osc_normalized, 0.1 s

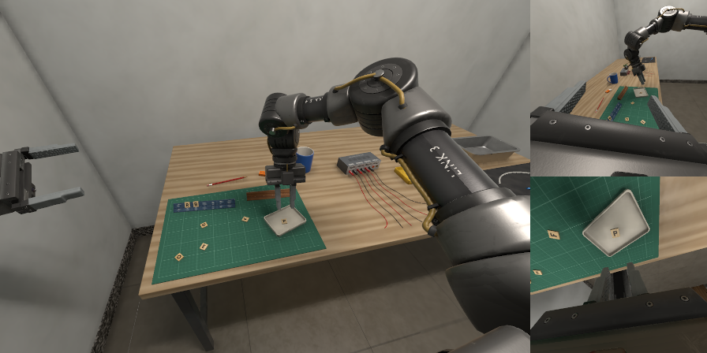R 549 -222 106, -36 6 -93, -18 -98 0, 30. L 590 248 312, 24 -97 -7, -92 -20 -35, 110. Camera 132 -25 571, 75 -24 -62, -30 -95 0

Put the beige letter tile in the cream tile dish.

[-0.001, 0.001, 0.003, 0.000, 0.000, 0.000, 0.44, 0.000, 0.000, 0.000, 0.000, 0.000, 0.000, -1.00]
